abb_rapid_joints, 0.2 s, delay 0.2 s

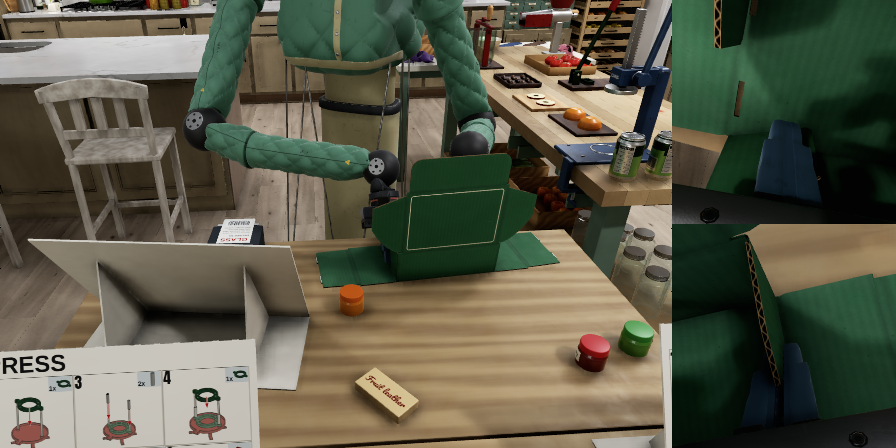R joints 42 2 -91 93 13 -73 63, 542 336 808, 45 29 -84, 53 -85 0, 3. L joints -24 16 18 126 23 -105 28, 388 461 824, 0 -1 -100, 53 -85 1, 0. Torso joints 873. Base. Camera 1483 617 1449, -80 -35 -49, -40 92 -2
T_ROB_R: MoveAbsJ [41.6,2.2,-91.1,92.8,12.7,-73.4,63.4], vmax, fine, tool0;
T_ROB_R: g_MoveTo 2.5;
T_ROB_L: MoveAbsJ [-23.7,16.4,18.1,125.5,22.9,-105.0,27.5], vmax, fine, tool0;
T_ROB_L: g_MoveTo 0.0;
Set_torso [872.8];
Set_base [0.0,0.0,0.0];

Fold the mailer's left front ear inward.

T_ROB_R: MoveAbsJ [41.5,2.3,-91.2,92.7,12.1,-73.1,63.8], vmax, fine, tool0;
T_ROB_R: g_MoveTo 0.0;
T_ROB_L: MoveAbsJ [-25.6,17.1,32.5,121.8,40.9,-101.2,17.9], vmax, fine, tool0;
Set_base [0.0,-0.1,0.0];
